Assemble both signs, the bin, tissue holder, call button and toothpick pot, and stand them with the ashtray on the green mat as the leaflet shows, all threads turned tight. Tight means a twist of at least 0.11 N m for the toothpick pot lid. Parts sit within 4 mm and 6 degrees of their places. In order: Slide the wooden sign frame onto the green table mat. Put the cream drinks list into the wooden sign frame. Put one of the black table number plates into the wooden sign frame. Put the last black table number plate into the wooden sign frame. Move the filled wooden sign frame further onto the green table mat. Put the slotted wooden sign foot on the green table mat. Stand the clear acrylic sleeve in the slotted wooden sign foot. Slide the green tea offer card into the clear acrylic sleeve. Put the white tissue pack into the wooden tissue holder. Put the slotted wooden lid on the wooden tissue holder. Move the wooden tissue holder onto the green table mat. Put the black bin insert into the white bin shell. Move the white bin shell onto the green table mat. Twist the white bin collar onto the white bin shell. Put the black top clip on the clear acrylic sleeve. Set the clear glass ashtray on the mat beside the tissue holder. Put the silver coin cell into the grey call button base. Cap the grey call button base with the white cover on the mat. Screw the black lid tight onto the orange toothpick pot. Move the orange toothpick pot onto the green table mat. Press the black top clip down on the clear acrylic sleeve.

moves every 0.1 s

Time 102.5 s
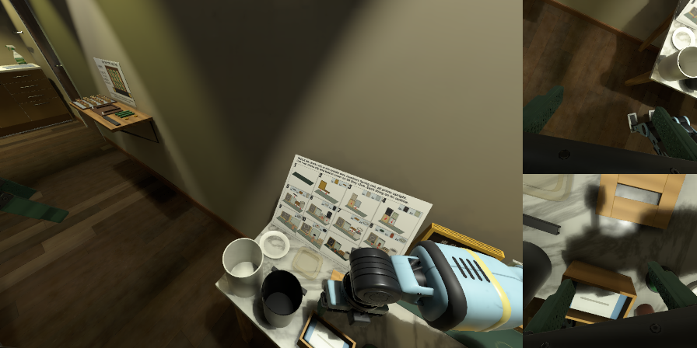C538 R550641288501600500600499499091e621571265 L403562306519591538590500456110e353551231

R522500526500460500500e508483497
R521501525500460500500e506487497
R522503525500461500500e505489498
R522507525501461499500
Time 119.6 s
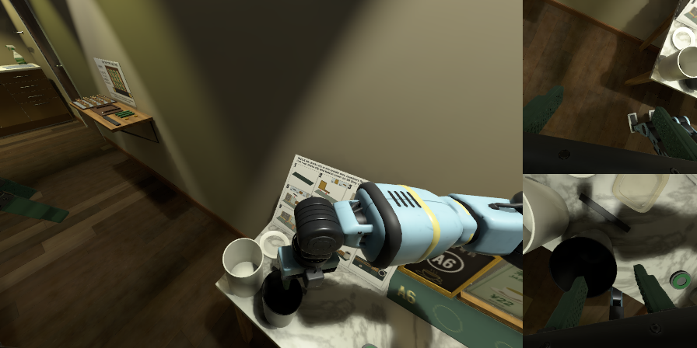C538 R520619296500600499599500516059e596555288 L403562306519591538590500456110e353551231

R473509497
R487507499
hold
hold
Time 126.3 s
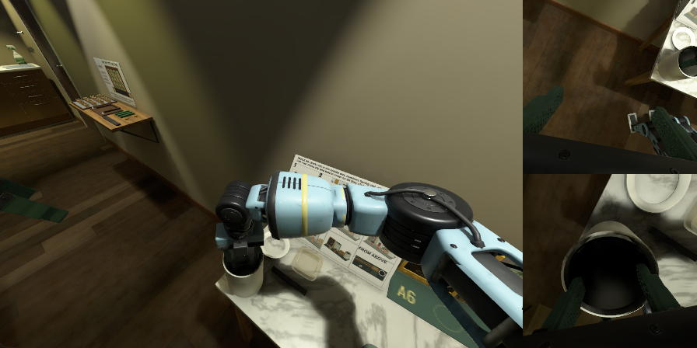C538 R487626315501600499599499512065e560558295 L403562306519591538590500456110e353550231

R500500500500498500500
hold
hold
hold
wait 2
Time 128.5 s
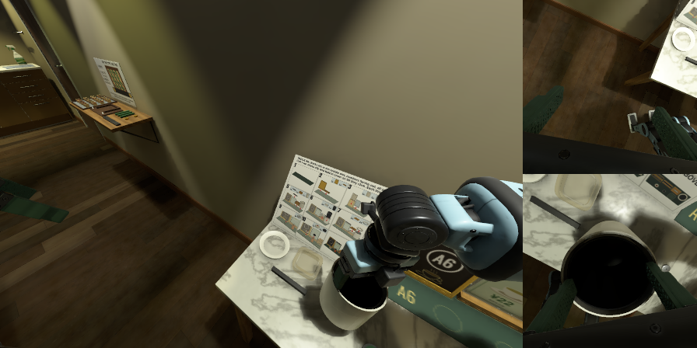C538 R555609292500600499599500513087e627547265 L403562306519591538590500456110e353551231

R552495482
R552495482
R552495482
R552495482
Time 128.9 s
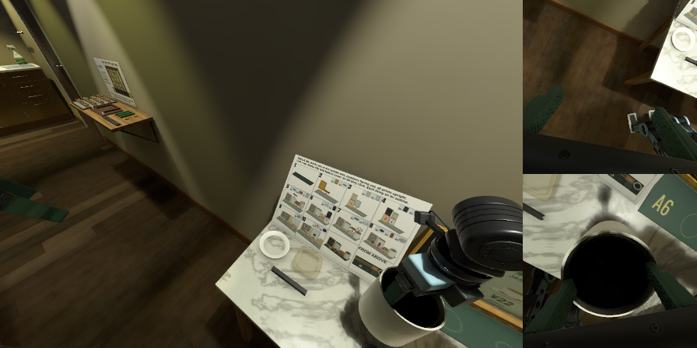C538 R578607285500600499599500513087e640547240 L403562306519591538590500456110e353551231

R551495482500501500500
R552495482500502500500
R552495482500505499500
R552495482500507499500
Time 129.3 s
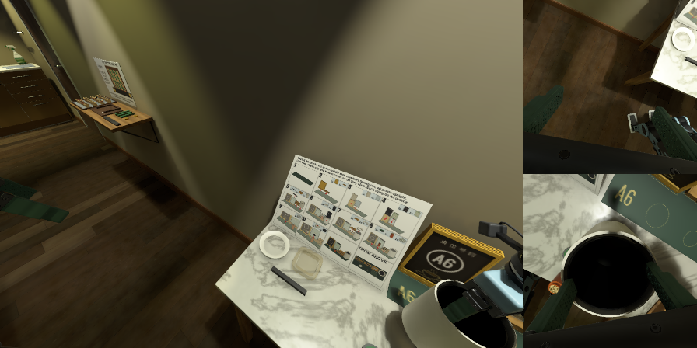C538 R600605277500600499600500510087e645548215 L403562306519591538590500456110e353551231

R552495482500508500500
R552496482500508500500e496503457
R552495482499509499500e495507463
R551495483499509499500
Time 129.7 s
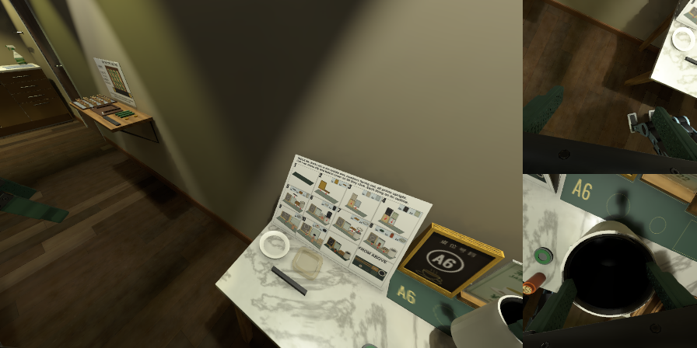C538 R622603269500600499600500498087e643549196 L403562306519591538590500456110e353551231

R552495483500510500500
R552496483500510500500
R553495485500510500500
R553495488500510499500e497502491
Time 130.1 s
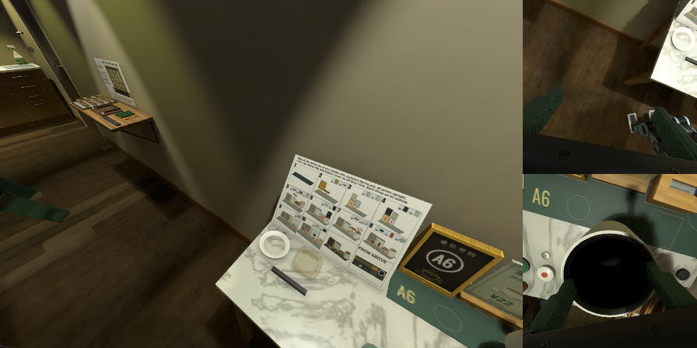C538 R645601262499600499599501483087e641550186 L403562306519591538590500456110e353551231

R554495490500510499500e500502500
R554495492500510500500e502500506
R554494495500510500500e504498512
R554496496499510499500
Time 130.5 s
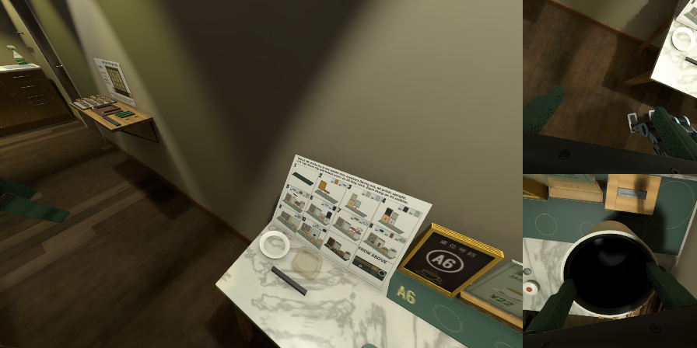C538 R668599258498600498595501469087e641550187 L403562306519591538590500456110e353551231

R555494498500510499500
R555495499500510499500
R553498499500509499500
R550500500500509499500
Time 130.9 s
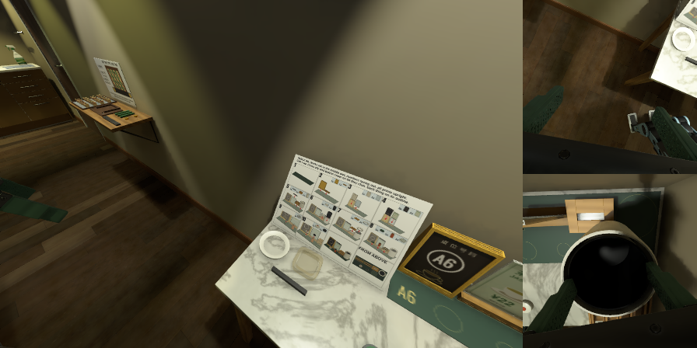C538 R691597257498600498589501455087e644548198 L403561306519591538590500456110e353550231

R544509500500508499500
R537519500500507499500
R531529500500507499500
R522540501500507499500
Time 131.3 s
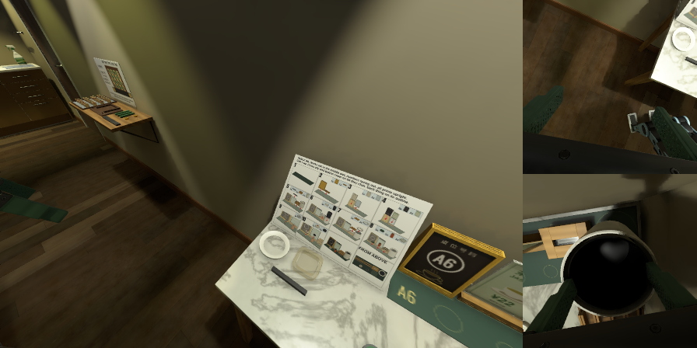C538 R706603256498600499585501447087e645548214 L403561306519591538590500456110e353550231

R512545501499506499500
R505539501499504499500
R501527501500503499500
R500512501
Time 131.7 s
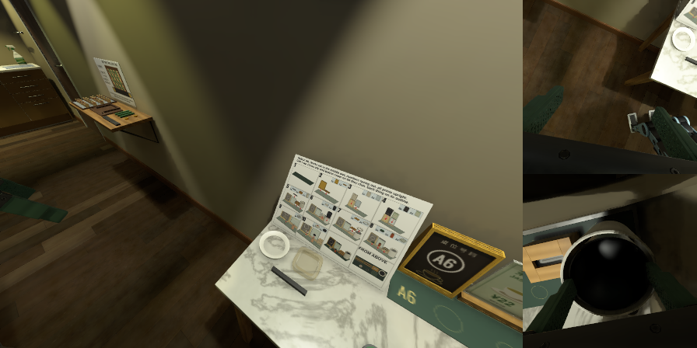C538 R711621256499600499580501440087e644553222 L403561306519591538590500456110e353550231

hold
hold
hold
R500504500
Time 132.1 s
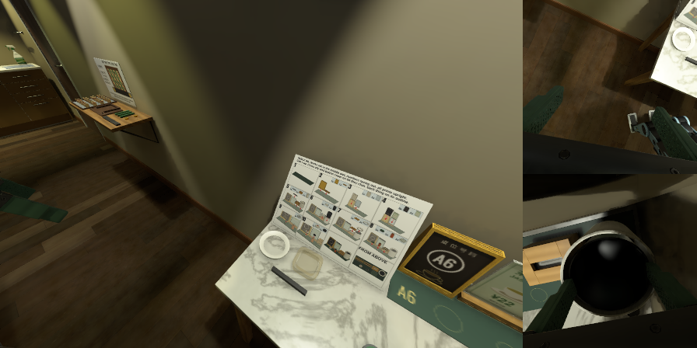C538 R711622256499600499580500439088e644553222 L403561306519591538590500456110e353550231

R500508500
R500509500
R500507500
hold
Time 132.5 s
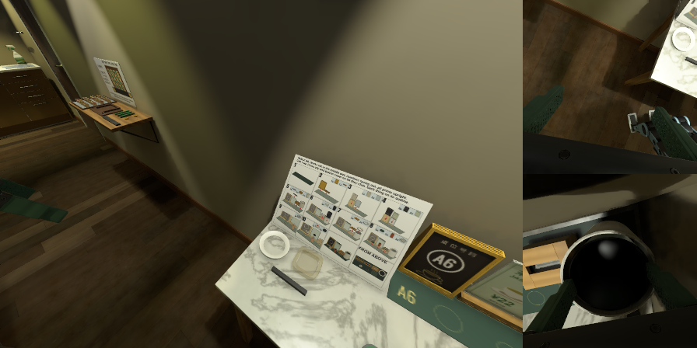C538 R711625256499600499580500439088e644554224 L403561306519591538590500456110e353550231

hold
R500501500
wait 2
R500501500500500500490
R500501500500500500490
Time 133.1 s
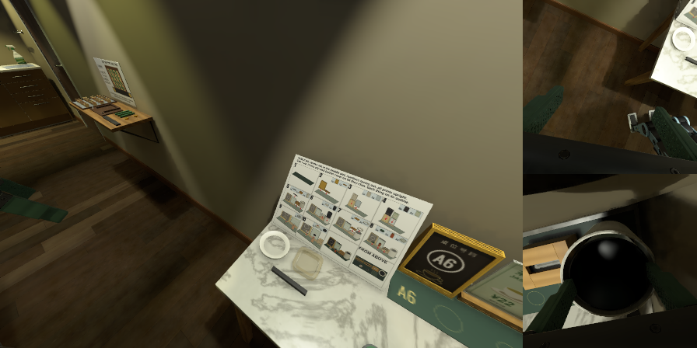C538 R711625256499600499580500439085e644554223 L403561306519591538590500456110e353550231

R500501500500500500490
R500501500500500500486
hold
hold
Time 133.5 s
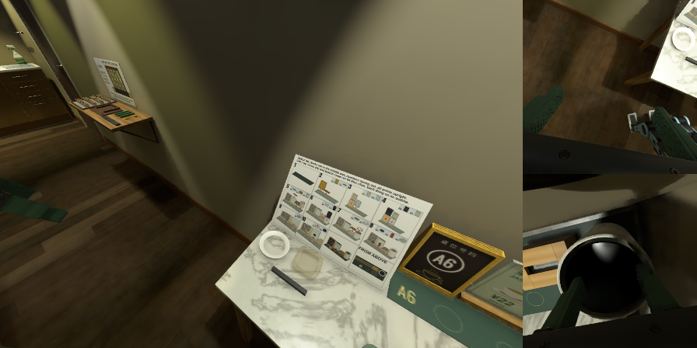C538 R711625256500600499580500439064e644554223 L403561306519591538590500456110e353550231

R499497501
R497488502
R492481504500500500481
R481483508
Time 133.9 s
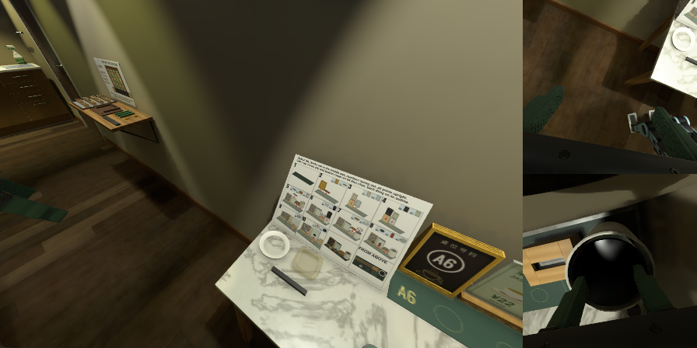C538 R710622257499600499580500440056e645552219 L403561306519591538590500456110e353550231

R470488512
R461493517
R453497521
R449501523
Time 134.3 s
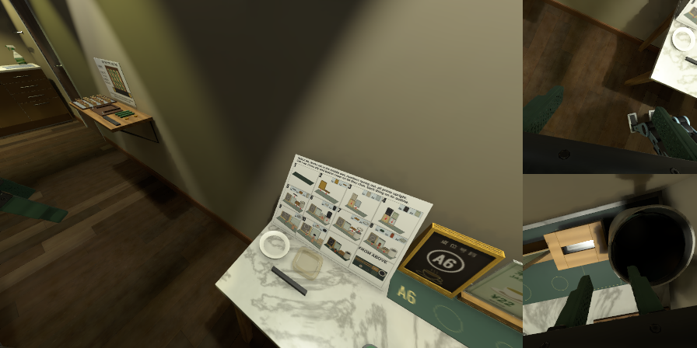C538 R694618264500600499580499439044e645548207 L403561306519591538590500456110e353550231

R448503523
R447504524
R448505524
R448506524500499501500
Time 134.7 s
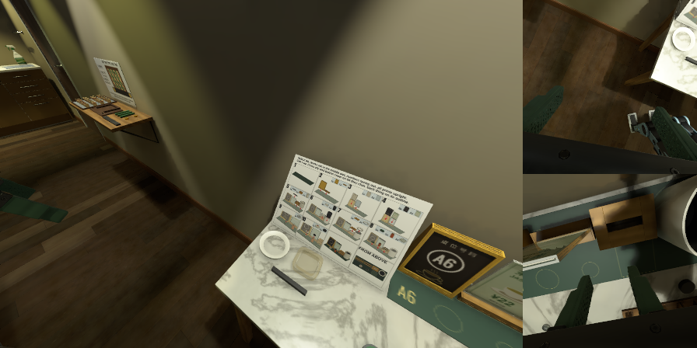C538 R672619274501600499580499439044e645547204 L403561306519591538590500456110e353550231

R448507523500498501500
R448507523500496501500
R448506523500495500500
R449507523500494500500
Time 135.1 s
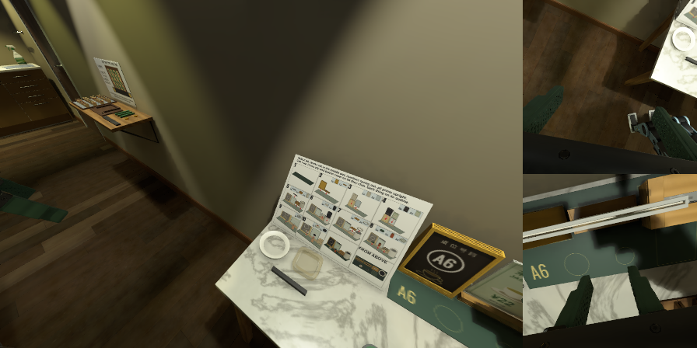C538 R649622284501600499582499443044e645549209 L403561306519591538590500456110e353550231

R449508523500493501500
R449508523500493501500
R448507523500492500500e498505532
R448507523500492500500e496504535
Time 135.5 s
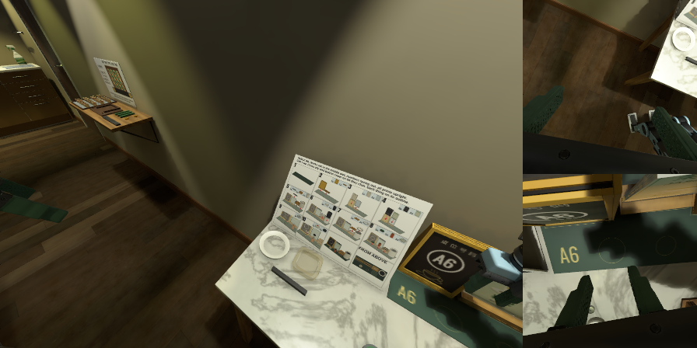C538 R630625292500600499587499451044e644552221 L403561306519591538590500456110e353550231

R449506524500492500500e494505537
R449508522500492500500
R449508523500492500500
R449508523500492501500
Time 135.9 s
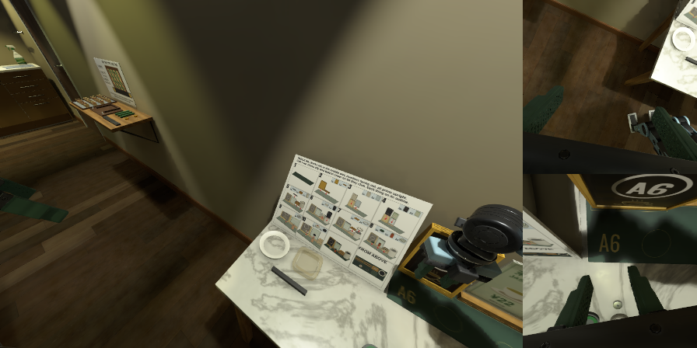C538 R605628303501600499593498463044e641555238 L403561306519591538590500456110e353550231

R449507523501491501500
R449507523501491500500e479507543
R449507523500491500500
R449507523500491500500
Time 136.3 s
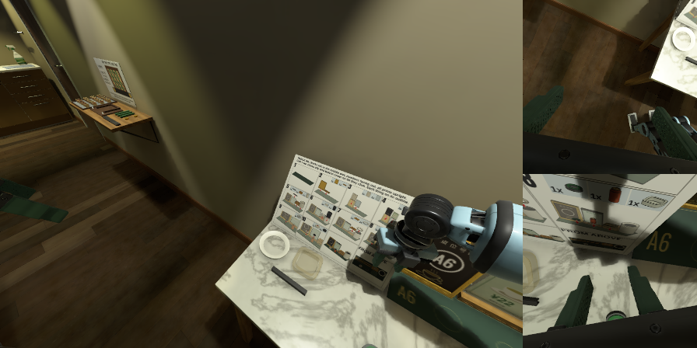C538 R583632313501600499597499476044e632559256 L403561306519591538590500456110e353550231

R449508523500491500500
R449508523500492500500
R448508523501492500500e463507537
R449508523501492500500e460506535
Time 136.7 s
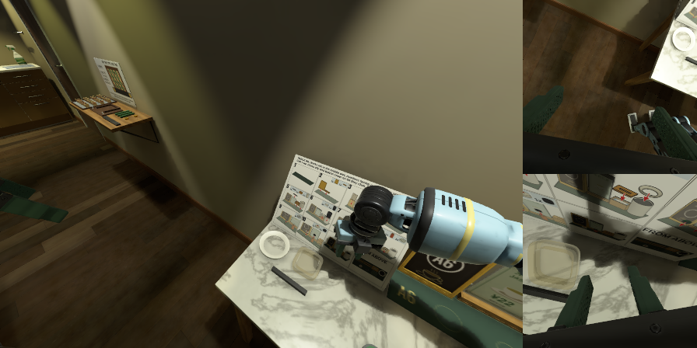C538 R561635323501600499599499489044e617563273 L403561306519591538590500456110e353550231

R449509523501492500500e458507531
R449510522500492500500e455509528
R449510523500492500500e452509525
R449511523500492500500e450509521
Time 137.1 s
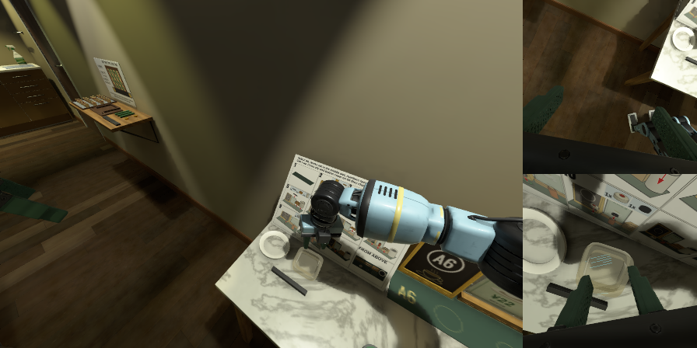C538 R539639332502600499600498500044e597567286 L403561305519591538590500456110e353550231

R450512523501493501500e447508518
R451516522501493500500e445509514
R453518521501494500500e442511510
R463521516501495500500
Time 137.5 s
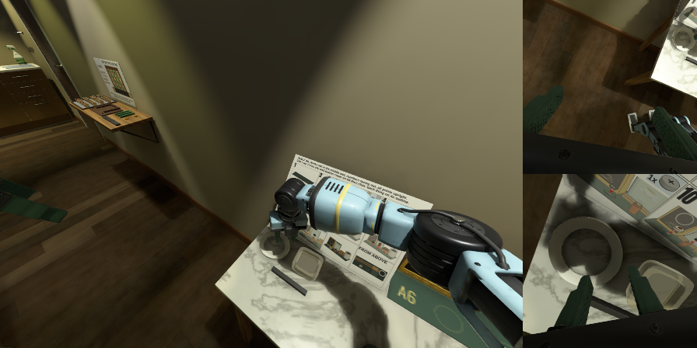C538 R517646341501600499599499511044e572571292 L403561305519591538590500456110e353550231

R477520511501497500500
R490515505
R498506502
hold
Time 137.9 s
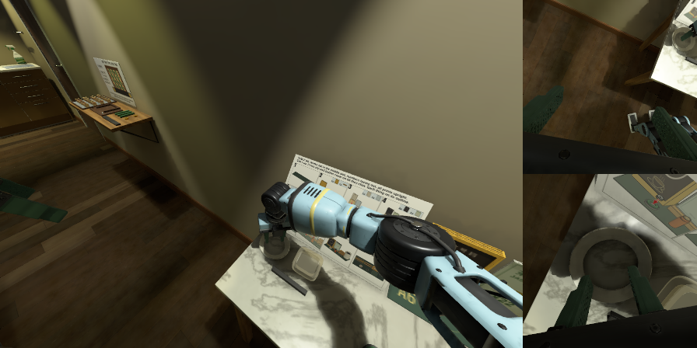C538 R511651344501600500599499513044e562574291 L403561305519591538590500456110e353550231

hold
R500511500500501501500
R500521500499502501500
R500523500
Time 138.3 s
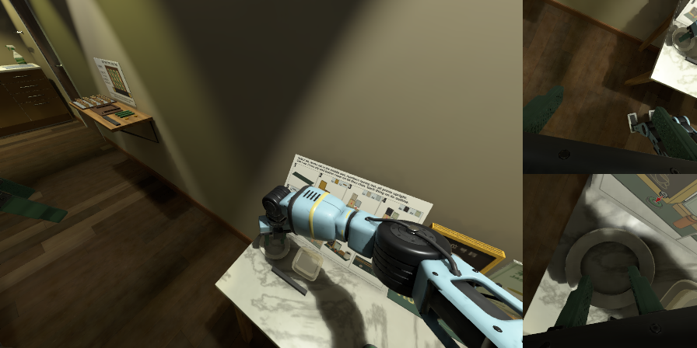C538 R511656344501600499599500512044e560577290 L403561305519591538590500456110e353550231

R500517501500501500500
R500510500
R501504500500500500523
R501503500500498500500
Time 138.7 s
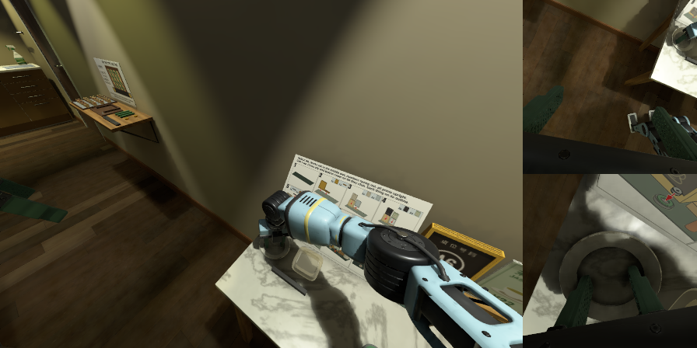C538 R511660344500600499599500511051e558579290 L403561306519591538590500456110e353550231

R502503500
R502503500500498500500
hold
hold
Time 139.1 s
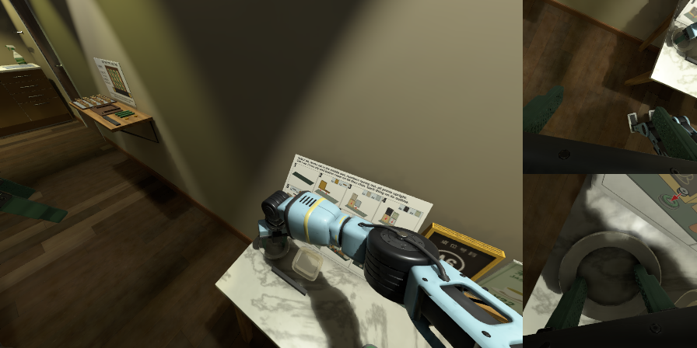C538 R511660344501600499599500514059e558579290 L403561306519591538590500456110e353550231

R504491499
R506479497500501500500
R515467491500503500500e536480505
R525464481500504500500e550478502
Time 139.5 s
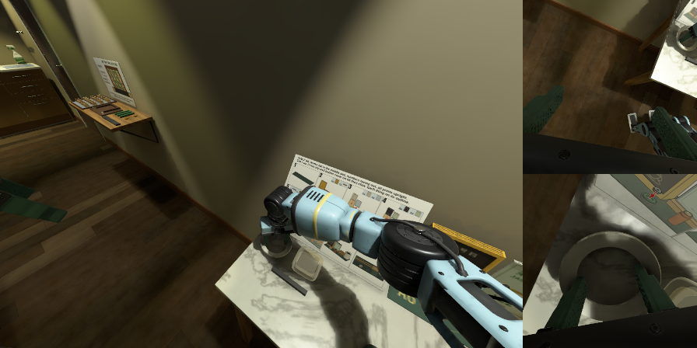C538 R514652342501600499599499512059e567575291 L403561305519591538590500456110e353550231

R534468474500504500500e558481496
R539475469499504500500e558486490
R542480468499505500500e556488485
R543483467499505500500e554489481
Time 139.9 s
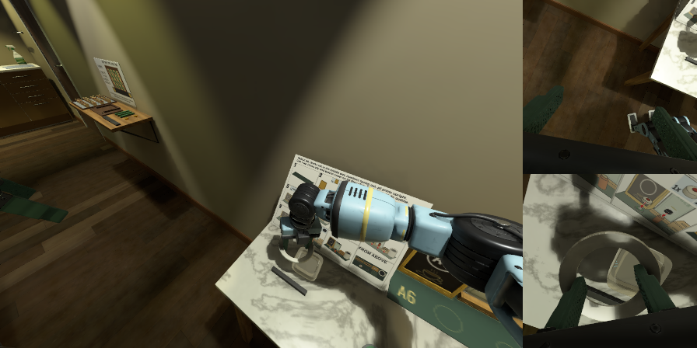C538 R530641331501600500600499506059e591568288 L403561306519591538590500456110e353551231

R544487466499505500500e551491477
R544489466499505500500e548491473
R544489467499505500500e546491470
R544491466499506500500e544491466
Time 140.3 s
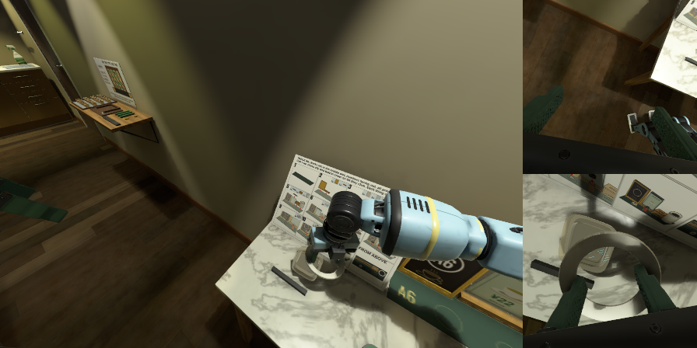C538 R548635317500600500600500498059e612564277 L403561306519591538590500456110e353551231

R545493466499506500500e542492463
R545491467499506500500e539490459
R546493467499506500500e536491456
R546492469500506500500e533489453
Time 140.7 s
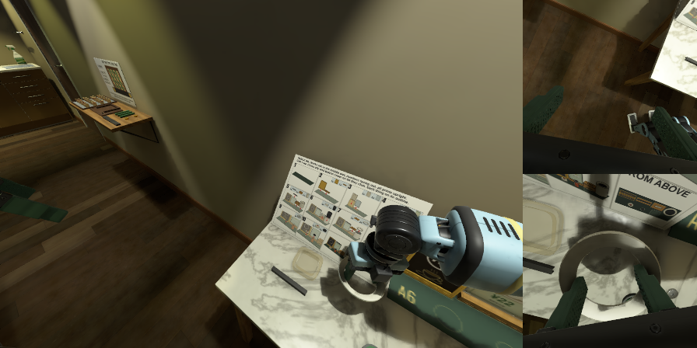C538 R568632303500600500599500489059e629560259 L403561306519590538590500456110e353551231

R547494470499506500500
R547492472499506500500
R548492473499506500500
R549493474500506499500
